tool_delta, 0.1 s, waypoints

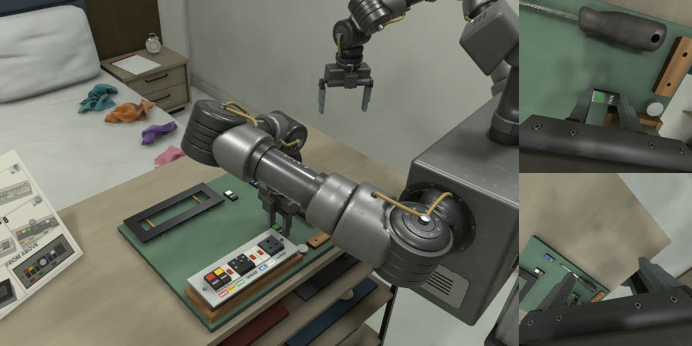R 231 597 1134, 0 100 0, 99 0 12, 110. L 51 811 885, 0 100 0, 66 0 -76, 43. Base. Camera 848, 0 59 81, 100 0 0

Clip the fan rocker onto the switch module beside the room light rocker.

R500500500501500499500 L464511433500500498490 B501500500
